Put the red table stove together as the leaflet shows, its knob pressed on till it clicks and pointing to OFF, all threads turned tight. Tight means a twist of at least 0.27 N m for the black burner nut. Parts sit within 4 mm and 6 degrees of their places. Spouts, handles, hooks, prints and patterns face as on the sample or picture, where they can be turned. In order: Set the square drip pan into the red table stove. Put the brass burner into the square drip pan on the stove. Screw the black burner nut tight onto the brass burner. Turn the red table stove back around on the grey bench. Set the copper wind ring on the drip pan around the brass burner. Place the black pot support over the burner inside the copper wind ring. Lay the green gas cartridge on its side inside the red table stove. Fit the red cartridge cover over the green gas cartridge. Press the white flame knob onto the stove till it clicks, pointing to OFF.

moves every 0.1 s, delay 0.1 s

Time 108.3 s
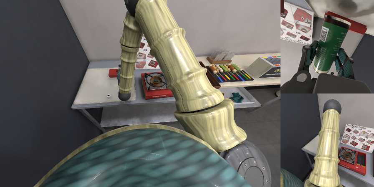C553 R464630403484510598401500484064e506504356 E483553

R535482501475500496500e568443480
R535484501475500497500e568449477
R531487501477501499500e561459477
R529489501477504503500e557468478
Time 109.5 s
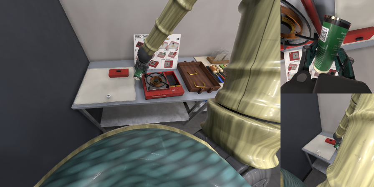C553 R501618404493586550412471537064e553466329 E483553

R514496502491514505500e522503502
R515497501490514504500
R515498500490513504500
R516497500488516505500
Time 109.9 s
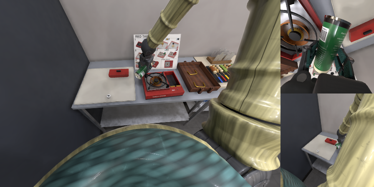C553 R507616404495593537425473560064e567469331 E483553

R524496499483525505500
R532495500479533505500
R536496501479537503500e536520508
R536496501483539501500e520511503
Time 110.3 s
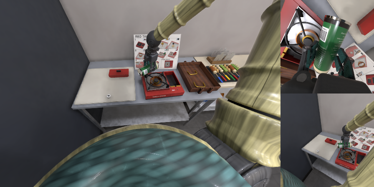C553 R519615405498599512458488590064e587479336 E483553

R536497501491540500500e507498494
R538497501497542499500e493487487
R541498501499543499500e485482485
R541500503500544499500
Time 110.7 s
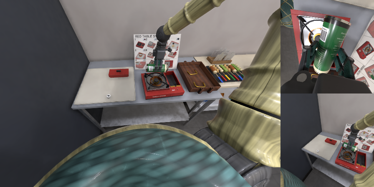C553 R538614406500600500527500596064e587475332 E483553

R541504503500544499500
R540506502500543499500
R538509502500542500500
R535511502500539500500
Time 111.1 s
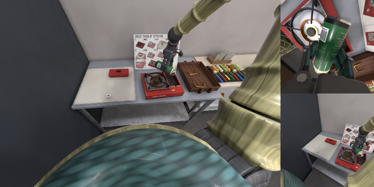C553 R554617407500600500576500565064e582471329 E483553

R529515501500533499500
R523518501500526499500
R516520500500518499500
R511520500500511499500
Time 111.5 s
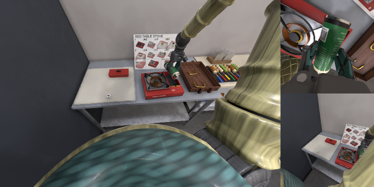C553 R566624408500600500597500523064e578473334 E483553

R506518500500505500500
R502513499500502500500
R500505499
hold
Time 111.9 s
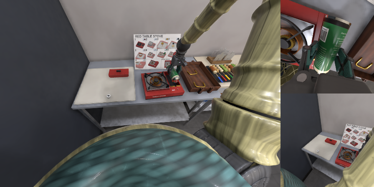C553 R568632408500600499599500515064e576477338 E483553

hold
hold
hold
hold
hold
